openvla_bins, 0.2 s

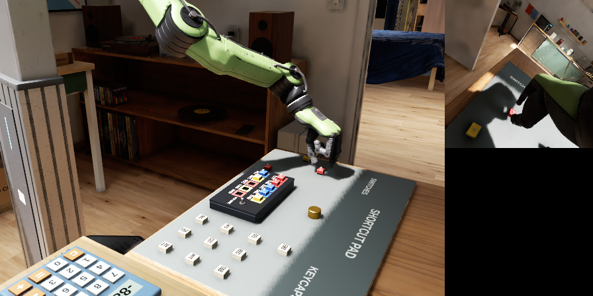R 249 33 991, 0 96 29, 83 16 -54, 12, tips 15 28 124, 15 66 126, 6 44 74, -10 40 66. Base. Camera 445, 0 -93 -37

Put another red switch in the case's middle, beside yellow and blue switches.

128 137 131 131 128 130 12 128 131 128 129 125 128 128 128 128 128 128 128 128 128 128
